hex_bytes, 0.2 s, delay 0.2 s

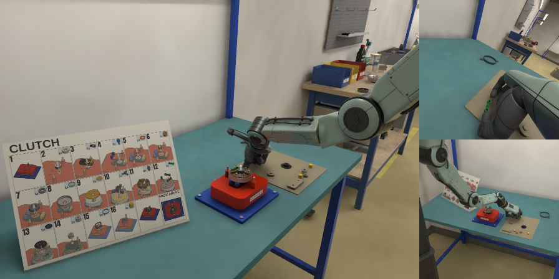R 164 580 1096, -21 97 14, 46 -3 89, 24, tips 22 26 128, 22 86 131, 8 53 89, -13 49 79. Base. Camera 587, 1 39 92, 100 -3 0

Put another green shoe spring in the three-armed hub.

800800800800800800DC280081A8008007F3800800800800800800800800800800
